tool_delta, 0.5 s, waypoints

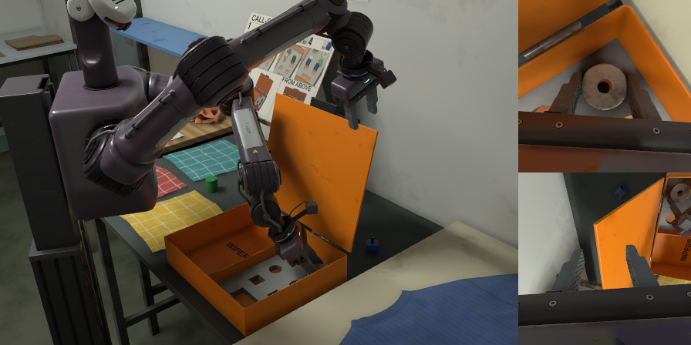R 197 461 1157, 17 93 34, -75 35 -56, 50. L 94 832 1118, 57 82 -2, -3 0 -100, 53. Base. Camera 1646, -2 45 89, 100 6 0

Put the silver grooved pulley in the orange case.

R500500500500500500500 L499500500500500500515 B500500500
